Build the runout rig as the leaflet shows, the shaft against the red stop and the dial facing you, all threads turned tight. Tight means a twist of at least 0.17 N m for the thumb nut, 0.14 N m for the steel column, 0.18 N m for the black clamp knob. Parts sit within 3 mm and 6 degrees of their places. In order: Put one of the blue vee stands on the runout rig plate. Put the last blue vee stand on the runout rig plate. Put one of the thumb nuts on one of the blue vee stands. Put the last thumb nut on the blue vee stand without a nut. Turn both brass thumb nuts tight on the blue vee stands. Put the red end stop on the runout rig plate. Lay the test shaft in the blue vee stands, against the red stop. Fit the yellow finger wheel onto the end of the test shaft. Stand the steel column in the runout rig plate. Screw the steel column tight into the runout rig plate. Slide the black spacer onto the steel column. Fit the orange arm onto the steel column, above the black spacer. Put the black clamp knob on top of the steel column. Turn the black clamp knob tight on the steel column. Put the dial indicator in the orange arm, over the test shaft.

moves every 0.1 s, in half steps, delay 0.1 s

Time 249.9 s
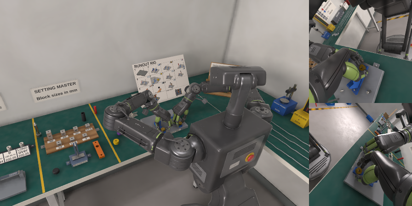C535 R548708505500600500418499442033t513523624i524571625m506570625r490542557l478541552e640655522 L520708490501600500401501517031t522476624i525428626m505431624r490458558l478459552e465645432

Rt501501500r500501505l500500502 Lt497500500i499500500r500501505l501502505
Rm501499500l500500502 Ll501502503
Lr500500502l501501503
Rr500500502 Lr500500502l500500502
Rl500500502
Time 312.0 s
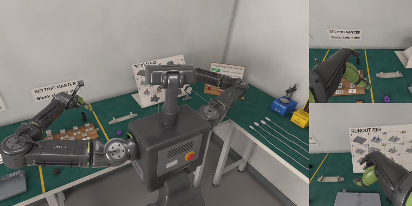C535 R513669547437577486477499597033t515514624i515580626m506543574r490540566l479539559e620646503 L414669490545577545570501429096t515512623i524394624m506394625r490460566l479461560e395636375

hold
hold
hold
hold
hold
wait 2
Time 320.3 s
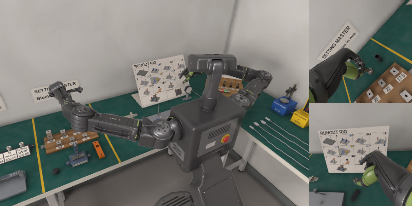C535 R555669570437576485477499597033t515514624i515580626m506543574r490540566l479539559e662645526 L384687504500600501526501404005t516465624i523449624m506441625r490458556l478459551e435639421

L494502494
hold
hold
R503498498
Lt499486495i499502499m500512494
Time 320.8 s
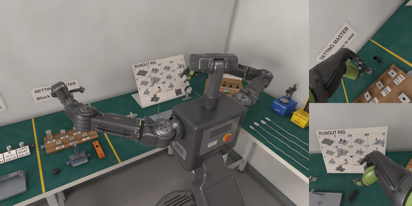C535 R557669572438577486476499597033t515514624i515580626m506543574r490540566l479539559e665645529 L386688505500600501527501404005t516465624i523449624m506441625r490457556l478459551e438639423

hold
hold
hold
hold
hold
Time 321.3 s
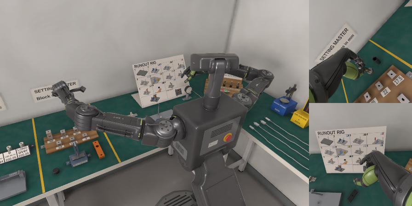C535 R558669573437577486477499597033t515514624i515580626m506543574r490540566l479539559e665645529 L387687506500600501526501404005t515465624i523449624m506441625r490457556l478459551e439639424

L523480502500502500500
L547464505500506500500
L569448507500510500500
L582440508500510500500
L593446510500510500500
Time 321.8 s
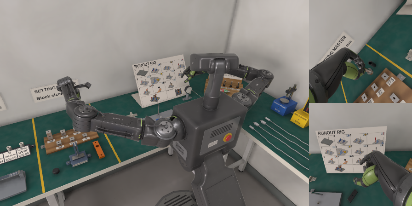C535 R558669572437577486477499597033t515514624i515580626m506543574r490540566l479539559e665645529 L398680508500600501521501402005t515465624i523449624m506441625r490457556l478459551e439636419

L600460510500512500500e506474479
L604476512500512500500
L605486514500512500500
L606494511499512498500
L606496511499512498500t498486496i500501500m499513494
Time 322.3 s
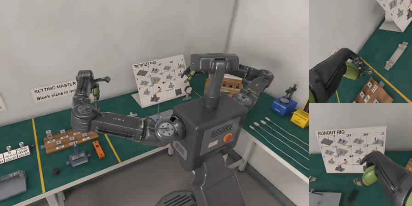C535 R558669572437577486477499597033t515514624i515580626m506543574r490540566l479539559e665645529 L426672511499600501510501401005t515465624i523449624m506441625r490457556l478459551e440631413

L607496513500512500500e504484509
L607496513500512500500e506478516
L607498513499512498500e506478520
L606498511499512498500e506482527
L606498511500512500500e508480533
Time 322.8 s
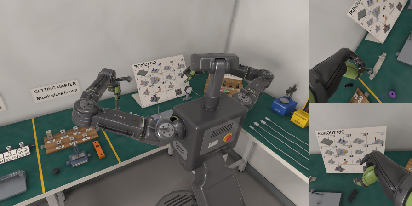C535 R558669573437577486477499597033t515514624i515580626m506543574r490540566l479539559e665645529 L456673515500600500499500400005t515465624i524448625m506441625r490457556l478459551e441627416

L606496511500512500500e511472538
L606496511502512499500e516468542
L606498511502510499500
L606500511500510500500m500514493
L604502512499512498500
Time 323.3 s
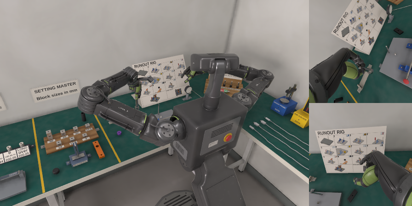C535 R558670573437577486477499597033t515514624i515580626m506543574r490540566l479539559e665645529 L482673519499600500489500401005t515465624i524448625m505441625r490457556l478459551e445619427

L601512512499512498500e530474564
L600522510500512500500e535476568
L598534510500512500500e535484571
L589540508502512499500e535494571
L560542503502508499500e524506554
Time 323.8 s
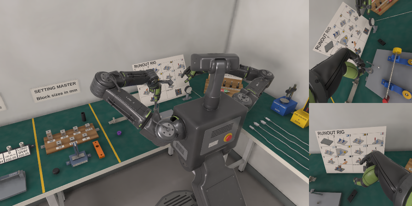C535 R558669573437577486477499597033t515514624i515580626m506543574r490540566l479539559e665645529 L513679523499600499477499403005t515465624i524449625m506441625r490457556l478459551e454613445

L529538500e511512531
L508528497e504512517
L499518496
L498510497
L499504498
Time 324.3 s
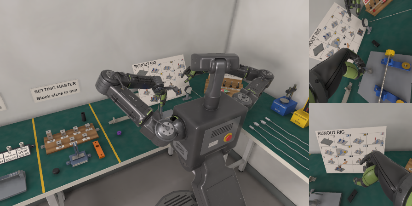C535 R558669573437577486477499597033t515514624i515580626m506543574r490540566l479539559e665645529 L519688524499600500475500403005t515465624i524449625m506441625r490457556l478459551e457615454

hold
hold
hold
hold
hold
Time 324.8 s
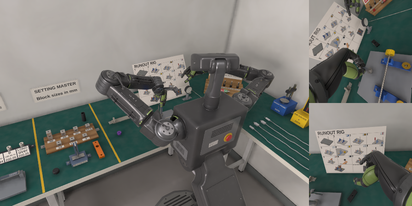C535 R558669573437577486477499597033t515514624i515580626m506543574r490540566l479539559e665645529 L519689524499600500475500403005t515465624i524449625m506441625r490457556l478459551e457615455

hold
hold
L498498497
hold
hold
L499496496
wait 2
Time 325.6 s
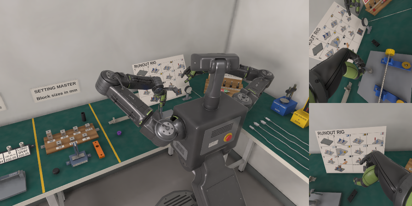C535 R558669573437577486477499597033t515514624i515580626m506543574r490540566l479539559e665645529 L519689524499600500475500403005t515465624i524449625m506441625r490457556l478459551e457615454

L501498497
L501500497503500501500
L499502498
hold
L498500497
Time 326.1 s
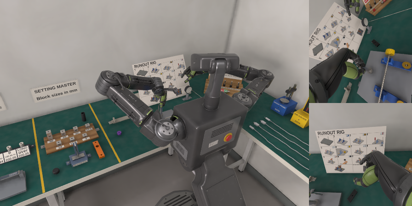C535 R558669573437577486477499597033t515514624i515580626m506543574r490540566l479539559e665645529 L519689524499600501475501403005t515465624i524449625m506441625r490457556l478459551e457616454

L499500496
L502500496
L503500498
L500500500
L497498499
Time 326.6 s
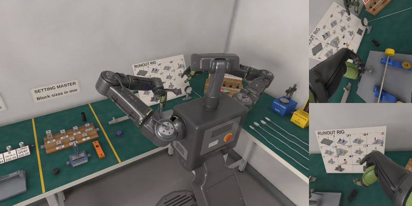C535 R558669573437577486477499597033t515514624i515580626m506543574r490540566l479539559e665645529 L519690524499600501475501403005t515465624i524449625m506441625r490457556l478459551e457616455

L498498497
L499500496
hold
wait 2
L499498498
L498500497
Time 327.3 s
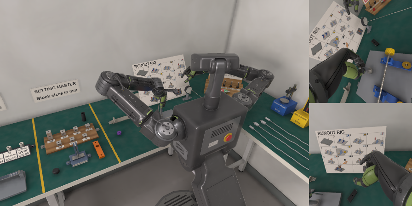C535 R558669573437577486477499597033t515514624i515580626m506543574r490540566l479539559e665645529 L519691524499600501475501403005t515465624i524449625m506441625r490457556l478459551e457617455

L499502496499500498500
L498502497499504498500
L498502497497526499500
L498502497497550499500
L499502496500560500500
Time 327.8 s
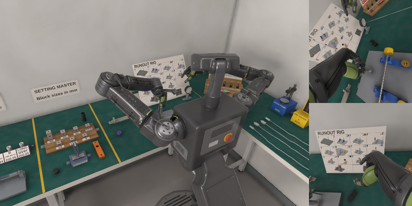C535 R559669573437577486477499597033t515514624i515580626m506543574r490540566l479539559e665645529 L519691524500600500467500406005t516465624i524448625m506441625r490457556l478459551e456618455

L499500496502564499500
L501500497501564497500
L499500498499568498500t497486495m499513493
L501500497500576500500
L502500499502584499500
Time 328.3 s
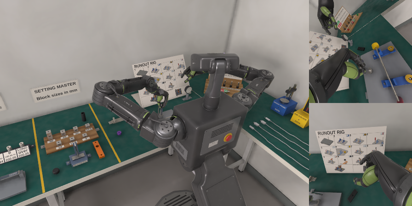C535 R558669573437577486477499597033t515514624i515580626m506543574r490540566l479539559e665645529 L519691524500600500419500441005t516465624i524448625m506442625r490457556l478459551e450631455

L502500499502586499500t496485494
L503500501499586498500e536536558
L503500501499588498500
L504500499500588500500
L506498501500588500500e560512561
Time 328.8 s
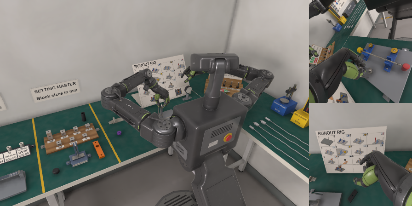C535 R558669573437577486477499597033t515514624i515580626m506543574r490540566l479539559e665645529 L518692523500600500401500517005t517465624i524448625m506443624r490457556l478459551e457644468

L506498501500588500500t494484494
L507500500500588500500e568500556
L509498499499572498500
L509498499499538498500
Lt492485494
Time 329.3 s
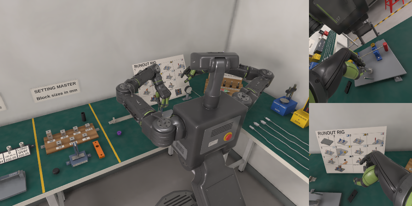C535 R558669573437577486477499597033t515514624i515580626m506543574r490540566l479539559e665644529 L518692523500600500437500578005t518466624i524448625m506443624r490457556l478459551e472645482

hold
hold
L509500499502494499500t495491497i500501500m500506497
L509500499502484499500t500499500i500501500m500501500
L508500497500456500500t500502500i500498500m500498500
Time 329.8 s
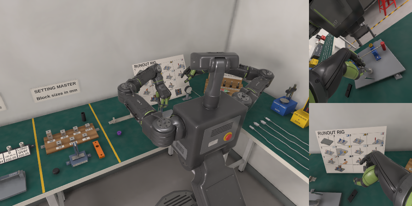C535 R558669573437577486477499597033t515514624i515580626m506543574r490540566l479539559e666644529 L518692523500600499444501583005t518466624i524448625m506443624r490457556l478459551e473645482

L506500498500426500500t500504500i500496500m500496500e450500461
L503500498500414500500t499505500i500489500m500493500r500501502l500501501
L501498497500412500500t498505500i500487500r500501504l500501503
L498498497502412499500t497504500i499489500m500496501l500501503e443490439
L497498495502412499500t497500500i499496500r500501506l501501505
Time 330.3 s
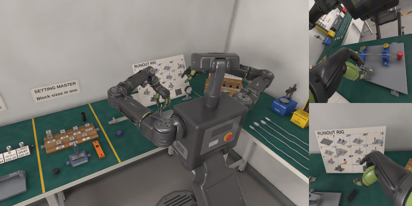C535 R559669573437577486477499597033t515514624i515580626m506543574r490540566l479539559e666645529 L519692524499600499405500532020t517473624i524438625m506437624r490458558l478459552e460646472

L498498497500412500500t499498500l500501504
L501498497500412500500i500502500r500500504l500500503e467464447
L501498497502416499500r500500502l500500502
L499498496502422499500t500499500r500500502e497426466
L499500496500426500500l501500501
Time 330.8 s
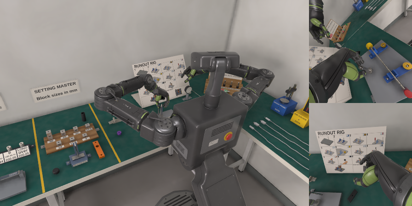C535 R558669573437577486477499597033t515514624i515580626m506543574r490540566l479539559e666644529 L519692524500600500413500452022t515472624i523435625m506435625r490459564l478460557e450637457

L501496497500432500500r500500502l501500501
L501498497499436498500e516456499
L499500498500432500500l500501501e509492511
L497498499500428500500e502524521
L497496499502422499500
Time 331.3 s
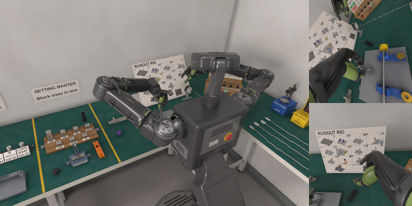C535 R559669573437577486477499597033t515514624i515580626m506543574r490540566l479539559e665644529 L519692523499600499460499408022t515472624i524435625m506435625r490459566l479461559e453622454

L499496498500416500500
L500498500501412502500
L500498500501410502500
L499498498500432500500
L499498498500468500500
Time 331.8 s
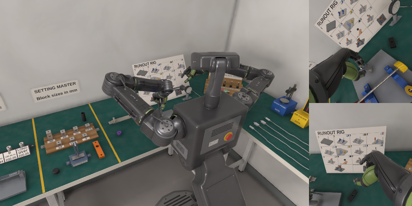C535 R559669573437577486477499597033t515514624i515580626m506543574r490540566l479539559e665644529 L519692524500600500537500407022t515472624i524435625m506435625r490459566l479461560e462623467

L498498497
hold
hold
Lt500495500i500504500m500505500
hold
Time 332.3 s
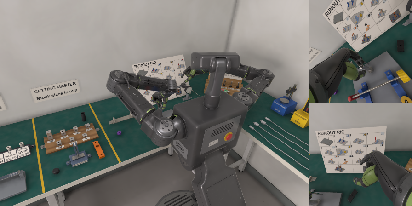C535 R558669573437577486477499597033t515514624i515580626m506543574r490540566l479539559e665644529 L518692524500600500550500413022t515472624i524435625m506435625r490459566l479461560e465622469

Lt500495500i500504500m500505500
Lt500495500i500504500m500505500
Lt500495500i500504500m500501500
Lt500497500i500501500
Lt500494498i499502499m500503498r500500499
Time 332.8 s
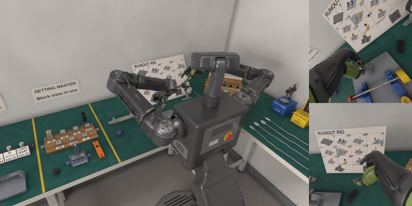C535 R558669573437577486477499597033t515514624i515580626m506543574r490540566l479539559e665644529 L518692524500600500550500413011t515466625i524440626m506441626r490459566l479461560e465622469

Lt501489496i499505498m500507497r500500497l501500498
Li499506498
Lt501489496i499507498m499508497r500500497l501499497
L501498497500518500500r500500497e492496488
L501498497500552500500t500489496l501500497
L501498497500578500500m500506498r500500497l500500498
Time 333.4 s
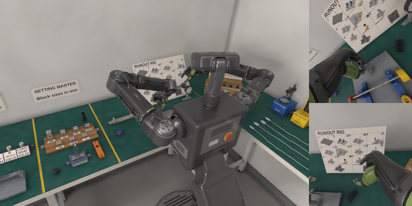C535 R558670573437577486477499597033t515514624i515580626m506543574r490540566l479539559e665644529 L519692524500600500545500411008t516464624i524441625m506442625r490459563l479461557e464622468

L501498497500586500500e446518444
L501498497502584499500t500488496r500500497l500500498
L502498496501580497500
L502498496499576498500t500486496i499507498r500499497l500499498e482504473
L503498498500572500500t501485495m500508497
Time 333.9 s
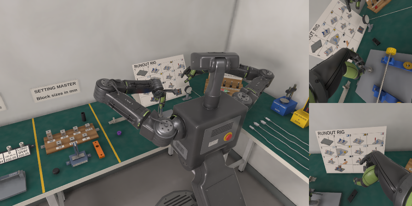C535 R558669573437577486477499597033t515514624i515580626m506543574r490540566l479539559e665644529 L518692524500600500471500404008t516464624i524441625m506442625r491460559l479461553e452627455

L503496498502568499500t501483494i499508497m500508496l500499499
L503496498502570499500r499499499l500499499e484576508
L503496498500576500500i499506498
L502496496500580500500m500507497r499499499l500499499
L503496498500584500500
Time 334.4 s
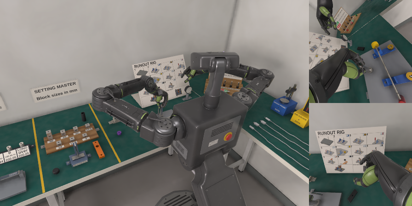C535 R558669573437577486477499597033t515514624i515580626m506543574r490540566l479539559e666644529 L518692524500600500418500443007t516465624i524442625m506442625r490458557l478459552e449638456

L505496497500586500500
L505496497500586500500
L503496498500588500500e550514561
Re498500501 L505496497500588500500
L504496495498588501500
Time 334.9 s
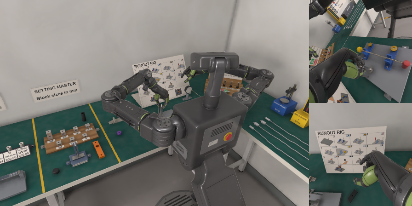C535 R558669573437577486477499597033t515514624i515580626m506543574r490540566l479539559e666645529 L518692524500600501402500520008t516465624i524442625m506443625r490458556l478458551e457648469

L502496496498588501500e566496559
Re498500501 L502496496498568501500
L502496496498532501500e529494522
Re495504503 Lt497483493i498508497m499505497r500499500
L501496494
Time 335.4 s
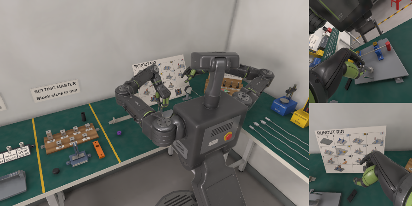C535 R559670573437577485477499597033t515514624i515580626m506543574r490540566l479539559e666644528 L519692524501600500432501573007t518465624i524441625m506444625r490458556l478458551e470647480

hold
hold
L501496494501496502500t498491497i499504499m500502499
L501496494501484502500t500500501i500501500m501500500
L501496494499452503500t500502500i500498500m500498500e468494473
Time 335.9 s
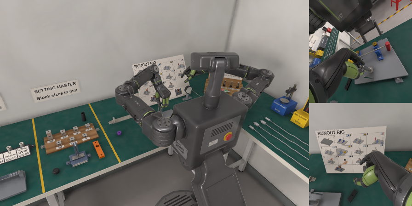C535 R558669573437577486477499597033t515514624i515580626m506543574r490540566l479539559e666644529 L518692524501600500431501573007t517465624i524442625m505444624r490457556l478458551e470647480

L501498494499422503500t500504500i500496500m500496500
L498498494500410500500t499504499i500493500m500492500r500501502l500501501
L497498495500406500500t499504499i500495500r500500504l501503503e440488434
L498498497500404500500t498503499r500501504l501502505
L499498498500406500500t498501500m500498501l500501503
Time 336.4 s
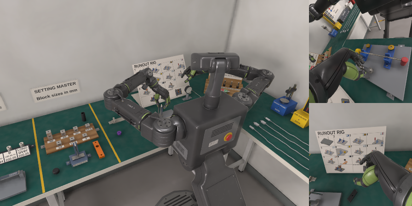C535 R558669573437577486477499597033t515514624i515580626m506543574r490540566l479539559e666644529 L519692524500600500401500513020t517471624i524436625m506437625r490458558l478460552e456646467

L499500496500412500500r500503504l500500502e471460449
L501498497502416499500r500502504l500500502e484436458
L501496497502422499500r500501504
L499496496500430500500r500500502l501500502
L499498496500434500500r500500502l501500502
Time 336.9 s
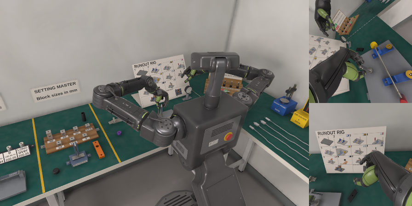C535 R559669573437577486477499597033t515514624i515580626m506543574r490540566l479539559e666644529 L518692524500600500423500436022t515472624i524435625m506435626r490460564l478461557e449632455

L501498497500434500500e511470502
L499498498500434500500l500500502e503512512
L499498498500430500500e503528522
L499498498500420500500
L500498500500410500500
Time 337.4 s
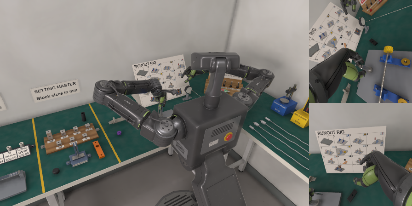C535 R558669573437577486477499597033t515514624i515580626m506543574r490540566l479539559e665644529 L518692523500600499477499403022t515472624i524435625m506435626r490460566l478461559e451629456

L500498500501406502500e556478563
L499498498501412502500
L499498498501444502500
L499498498500480500500
hold
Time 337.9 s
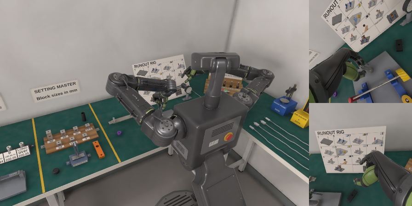C535 R559669573437577486477499597033t515514624i515580626m506543574r490540566l479539559e665644529 L519692524500600500549500413022t515472624i524435625m506435625r490460566l478461560e463625470

hold
Lt500495500i500504500m500505500
L501498497
Lt500495500i500505500m500506500
Lt500496500i500505500m500506500
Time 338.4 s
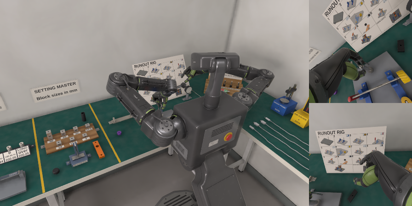C535 R558669573437577486476499597033t515514624i515580626m506543574r490540566l479539559e665644529 L518692524500600500550500414018t515470624i524437625m506437626r490460566l478461560e464625470

Lt500496500i500505500m500505500
Lt500498500i500503500m500501499
Lt500494498i499502499m500503498r500500499l501500499
Lt501488496i498505498m500505497r500500497l501500497
L501498497500506500500t502483494i498508497m500508496
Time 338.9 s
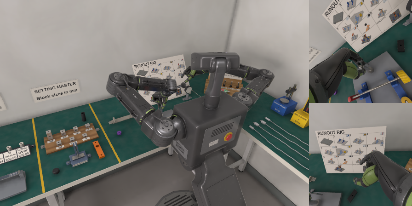C535 R558669573437577486477499597033t515514624i515580626m506543574r490540566l479539559e665644529 L518692524500600500550500414009t515466624i524441626m506442625r490460566l479461559e464625470

L501498497500536500500r500500497
L501498497500568500500i499509497m500508497r500500497l501500497e453512454
L501498497501582497500
L501498497501584497500r500500497e455516446
L502498496502582499500t500484495r500500497l500500498
